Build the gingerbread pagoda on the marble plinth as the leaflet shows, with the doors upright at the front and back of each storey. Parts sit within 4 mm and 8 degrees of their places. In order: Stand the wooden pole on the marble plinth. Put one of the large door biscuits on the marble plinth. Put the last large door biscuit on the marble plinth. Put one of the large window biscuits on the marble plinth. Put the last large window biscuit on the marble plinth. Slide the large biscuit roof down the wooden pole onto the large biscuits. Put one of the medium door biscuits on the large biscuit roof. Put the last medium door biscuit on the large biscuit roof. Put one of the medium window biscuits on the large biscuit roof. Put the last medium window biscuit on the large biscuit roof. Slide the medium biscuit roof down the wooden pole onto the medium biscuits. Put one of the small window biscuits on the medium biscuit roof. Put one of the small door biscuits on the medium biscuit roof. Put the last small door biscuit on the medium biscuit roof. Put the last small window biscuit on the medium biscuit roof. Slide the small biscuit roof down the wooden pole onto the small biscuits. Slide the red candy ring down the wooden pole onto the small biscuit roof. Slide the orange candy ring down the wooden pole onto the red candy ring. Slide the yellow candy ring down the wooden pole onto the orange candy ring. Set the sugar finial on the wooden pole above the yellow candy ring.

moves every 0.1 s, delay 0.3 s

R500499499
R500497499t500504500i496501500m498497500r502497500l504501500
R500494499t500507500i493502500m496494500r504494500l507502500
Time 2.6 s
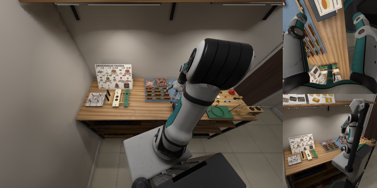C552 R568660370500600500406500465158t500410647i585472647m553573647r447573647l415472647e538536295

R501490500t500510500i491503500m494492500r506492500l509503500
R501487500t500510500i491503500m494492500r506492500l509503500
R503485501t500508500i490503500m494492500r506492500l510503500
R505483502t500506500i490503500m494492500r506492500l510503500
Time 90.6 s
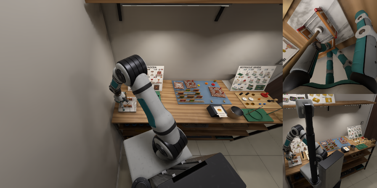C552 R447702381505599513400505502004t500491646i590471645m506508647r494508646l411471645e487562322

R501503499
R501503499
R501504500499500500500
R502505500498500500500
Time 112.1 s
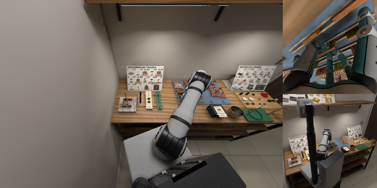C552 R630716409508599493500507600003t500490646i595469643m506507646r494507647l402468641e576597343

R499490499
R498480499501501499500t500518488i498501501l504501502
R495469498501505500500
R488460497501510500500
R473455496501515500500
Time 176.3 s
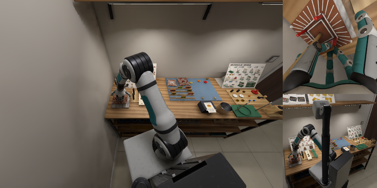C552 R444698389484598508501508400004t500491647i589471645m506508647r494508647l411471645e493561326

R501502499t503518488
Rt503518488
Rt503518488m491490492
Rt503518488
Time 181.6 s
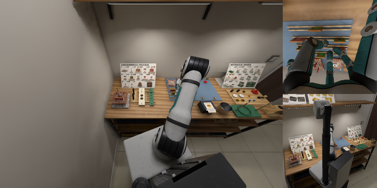C552 R603696415510599497452508587021t500481647i613463629m511515646r489515646l387464629e562577341

R539510506500517498500
R538510506500517498500
R534509505500516498500
R529508505501513498500
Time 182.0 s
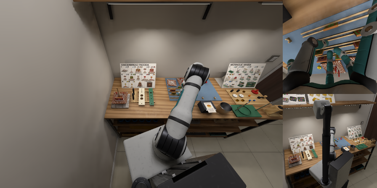C552 R621701418511599493478509597021t500481647i613463629m511515646r489515646l387464629e571592345

R517504503501507498500
hold
hold
hold
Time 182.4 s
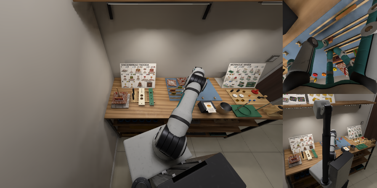C553 R634705420511599491498509600021t500481647i613463629m511515646r489515646l387464629e575606346

hold
hold
R499499498
R498499497
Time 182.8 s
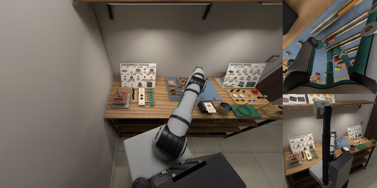C552 R635706421512599491500509600021t500481647i613463629m511515646r489515646l387464629e576607346

hold
hold
R499498499
hold
R499504499
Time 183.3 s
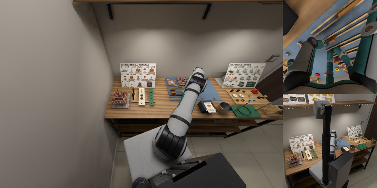C552 R635706420512599491500509600021t500481647i613463629m511515646r489515646l387464629e576607346

R499515499
R499523499
R500524499
R500516499
R499506498
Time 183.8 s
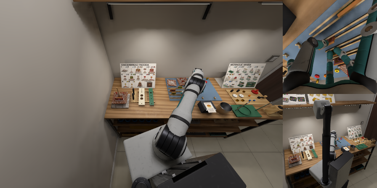C552 R635711421512599491500509600021t500481647i613463629m511515646r489515646l387464629e576611347

hold
hold
hold
Rt500503500m498498500r502497500
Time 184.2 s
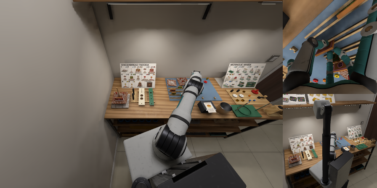C552 R635716421512599491500509600021t500481647i613463629m511515646r489515646l387464629e576614347

Rt500505500m497496500r503496500
Rt500505500r503496500
Rt500505500m497496500r503496500
Rt500505500m497496500r503496500
Rt500505500m497496500r503496500
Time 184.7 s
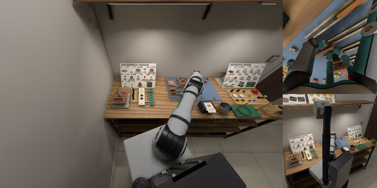C552 R635716421512599491500509600015t500485647i613463629m509513647r491512647l387464629e576614347

Rt500502500m497495500
Rt500502499m499498499
Rt500509495i498501502m495494495r505493495l503500502
Rt500517489i496502504m491489490r509488490l506501505
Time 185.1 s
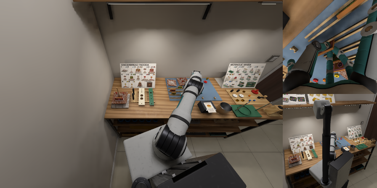C552 R635716421512599491500509600007t500489647i613463629m507510648r493509648l387464629e576614347

Rt500520486i493503506m489486488r511485487l506502505
Ri493502506m490487489r511486488l506502505
Ri494502505m490487490l506502505
Rt500518488i494502505l506502504
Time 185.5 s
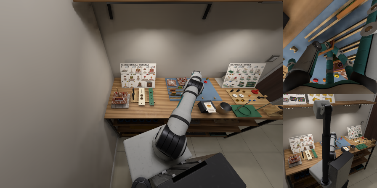C552 R635716421512599491500509600004t500490647i611464631m507508647r494508647l390464631e576614347

Ri494502504r511485489l506502504
Ri496501503l506502504
Rl507502504
R500494498i497501502l507502504
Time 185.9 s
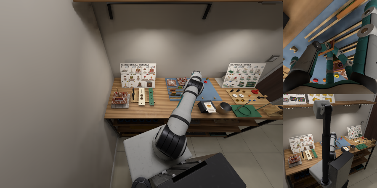C552 R635716421512599491500509600004t500491646i604466637m506508646r494508647l397467637e576614347

R500486498i499500500r511485488l507502504
R497475499500501500500l506502503
R491465500500504500500i499501501
R478458501500505500500i495502503
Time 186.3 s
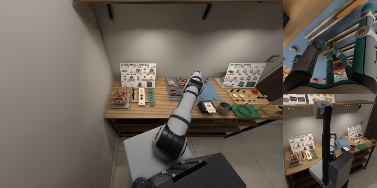C553 R635715420512599491500509600004t500491646i598468641m506508646r494508647l406469642e576612346

R463458503500505500500i496501502
R449463504500504500500i499500500
R442470504500503500500i499500500
R439477503i497501501
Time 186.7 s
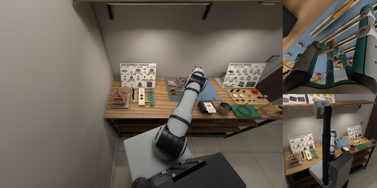C552 R629700421512599491505508600004t500491646i596469643m506508646r494508647l411471645e571596346

R438482502
R436486501499499501500i496501502
R435489501499498501500
R435491500500498501500
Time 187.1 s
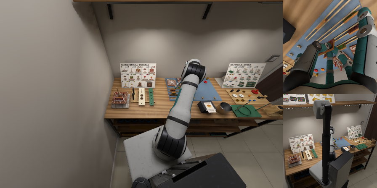C552 R605689423512599491509508599004t500491646i593470643m506508646r494508647l411471645e559580345

R435493499500497500500
R435495499500496500500
R435498501500495500500
R435499502500494501500
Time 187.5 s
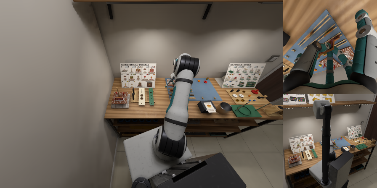C553 R577685424512599491506508599004t500491646i590470645m506508646r494508647l411471645e546571343

R435501503499494501500
R436502504499493500500
R436503505500493500500
R436505506500492501500
